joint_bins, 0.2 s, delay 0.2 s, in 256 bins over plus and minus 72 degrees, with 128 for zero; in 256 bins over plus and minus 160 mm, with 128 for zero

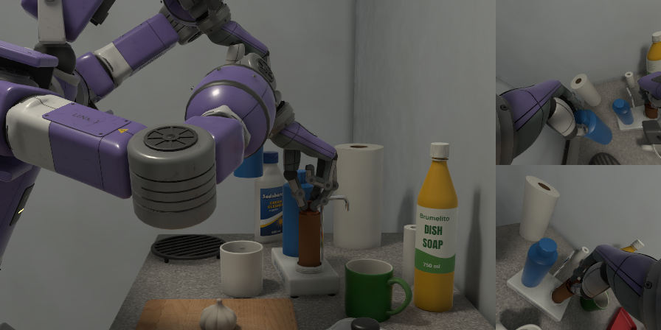R joints 104 41 -64 120 52 -91 60, 522 -88 149, 1 0 -100, 99 17 1, 0, tips 15 38 124, 25 54 126, 5 52 124, -10 40 59. L joints 155 30 -86 119 91 -109 109, 434 69 312, -1 0 -100, -91 -42 0, 25, tips 16 -26 125, 24 -66 126, 7 -65 125, -10 -43 55. Torso joints 354. Base. Camera 365 -1027 371, 6 98 -17, 100 -6 -1

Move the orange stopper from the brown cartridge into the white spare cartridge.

129 128 128 128 129 127 128 0 128 128 128 127 127 128 128 128 128 128 128 128 128 128 128 128 128 128 128 24 128 124 127 127 130 128 128 130 127 128 128 128 128 128 128 128
